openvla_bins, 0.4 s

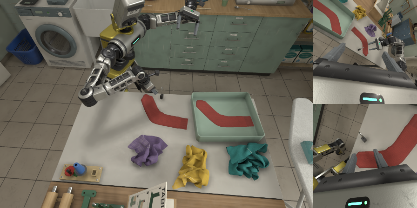R -21 -90 1207, 37 38 85, 50 69 -52, 50. L 179 -434 1121, -17 98 -2, -90 -17 -41, 110. Base. Camera 1835, -1 -60 -80

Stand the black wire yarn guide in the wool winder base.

136 131 139 128 128 128 79 128 128 128 128 128 128 255 128 128 128
